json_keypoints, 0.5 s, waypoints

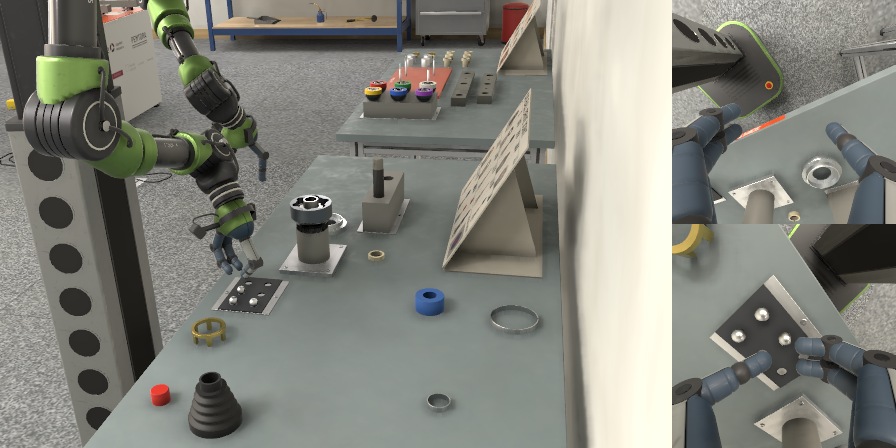R 193 -80 45, 0 0 -100, -72 69 0, 21, tips 0 -20 130, 12 18 131, -12 18 131. L 135 260 101, 0 0 -100, 65 76 0, 87, tips 0 53 145, 12 -51 147, -12 -51 147. Base. Camera 523 -1303 706, -11 91 -41, 99 9 -5
{"right": {"points": [193.1, -80.5, 165.1, 207.7, -94.5, 45.0, 178.0, -66.0, 45.1], "thumb": [0.0, -20.0, 129.7], "index": [11.5, 18.4, 130.9], "middle": [-11.5, 18.2, 130.8]}, "left": {"points": [135.2, 260.5, 221.0, 169.8, 300.9, 100.8, 100.2, 219.5, 101.1], "thumb": [0.0, 52.8, 145.1], "index": [11.5, -51.4, 146.7], "middle": [-11.5, -51.3, 146.8]}, "base": [0.0, 0.0, 0.000]}

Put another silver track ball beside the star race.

{"right": {"points": [193.2, -81.2, 123.5, 207.9, -95.5, 3.5, 177.9, -66.7, 3.6], "thumb": [0.0, -19.8, 129.7], "index": [11.5, 18.5, 130.8], "middle": [-11.5, 18.3, 130.7]}, "left": {"points": [135.2, 260.4, 221.0, 169.9, 301.0, 100.8, 100.2, 219.3, 101.1], "thumb": [0.0, 52.7, 145.1], "index": [11.5, -51.8, 146.7], "middle": [-11.5, -52.0, 146.8]}, "base": [0.2, 0.0, 0.000]}
